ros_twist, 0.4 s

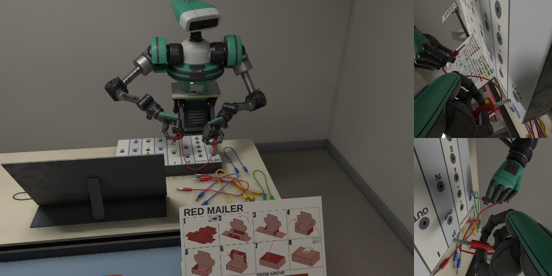R 602 -147 153, 74 14 -66, -17 99 1, 1, tips 17 34 106, 22 56 109, 6 45 63, -10 43 56, -22 41 51. L 604 20 119, 90 0 -44, 0 100 1, 2, tips 18 -34 106, 19 -57 108, 6 -45 62, -10 -44 55, -22 -42 50. Base. Camera 2003 -190 924, -87 11 -48, 13 99 0

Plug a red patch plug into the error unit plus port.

right_twist: {linear: {x: 0.000, y: 0.000, z: 0.000}, angular: {x: 0.00, y: 0.00, z: 0.00}}
right_gripper: {position: 0.000}
right_thumb: {thumb_x: 0.000, thumb_y: 0.000, thumb_z: 0.000}
right_index: {index_x: 0.000, index_y: 0.000, index_z: 0.000}
right_middle: {middle_x: 0.000, middle_y: 0.000, middle_z: 0.000}
right_ring: {ring_x: 0.000, ring_y: 0.000, ring_z: 0.000}
right_little: {little_x: 0.000, little_y: 0.000, little_z: 0.000}
left_twist: {linear: {x: 0.002, y: -0.002, z: -0.022}, angular: {x: 0.02, y: 0.04, z: 0.00}}
left_gripper: {position: 0.000}
left_thumb: {thumb_x: 0.000, thumb_y: 0.000, thumb_z: 0.000}
left_index: {index_x: 0.000, index_y: 0.000, index_z: 0.000}
left_middle: {middle_x: 0.000, middle_y: 0.000, middle_z: 0.000}
left_ring: {ring_x: 0.000, ring_y: 0.000, ring_z: 0.000}
left_little: {little_x: 0.000, little_y: 0.000, little_z: 0.000}
cmd_vel: {linear: {x: 0.000, y: 0.000}, angular: {z: 0.000}}
